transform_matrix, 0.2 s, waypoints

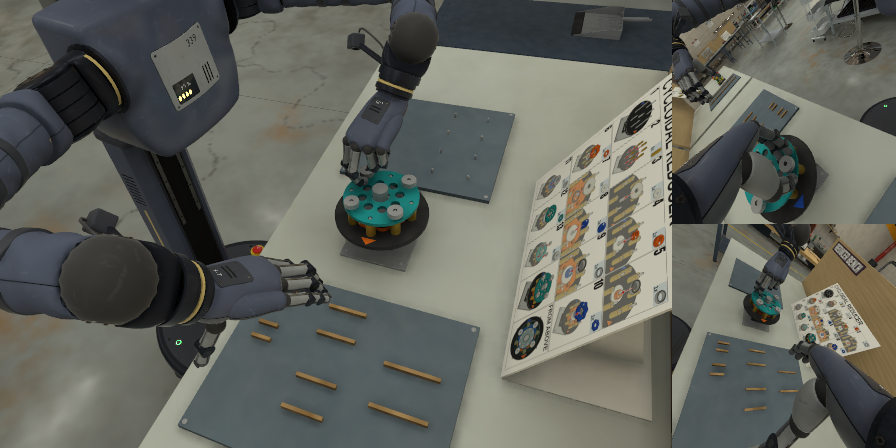R 540 -359 192, 0 0 -100, 34 94 0, 96, tips 15 -26 115, 21 119 115, 4 121 117, -12 121 113, -28 117 92. L 482 3 116, -1 1 -100, 20 98 1, 25, tips 15 -26 124, 24 -67 126, 6 -67 125, -10 -43 56, -22 -42 51. Base. Camera 830 -571 707, -41 55 -73, 85 51 -9
right matrix: -0.940 0.341 0.000 0.540 0.341 0.940 0.000 -0.359 0.000 0.000 -1.000 0.192; gripper: 0.096; thumb: 0.015 -0.026 0.115; index: 0.021 0.119 0.115; middle: 0.004 0.121 0.117; ring: -0.012 0.121 0.113; little: -0.028 0.117 0.092
left matrix: -0.980 0.200 -0.005 0.482 0.200 0.980 0.010 0.003 0.007 0.009 -1.000 0.116; gripper: 0.025; thumb: 0.015 -0.026 0.124; index: 0.024 -0.067 0.126; middle: 0.006 -0.067 0.125; ring: -0.010 -0.043 0.056; little: -0.022 -0.042 0.051
base: 0.000 0.000 0.000

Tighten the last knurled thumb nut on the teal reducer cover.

right middle: 0.004 0.120 0.117
left matrix: -0.979 -0.205 -0.003 0.481 -0.205 0.979 0.005 0.002 0.002 0.005 -1.000 0.117; thumb: 0.015 -0.027 0.124; ring: -0.010 -0.041 0.061; little: -0.021 -0.039 0.056
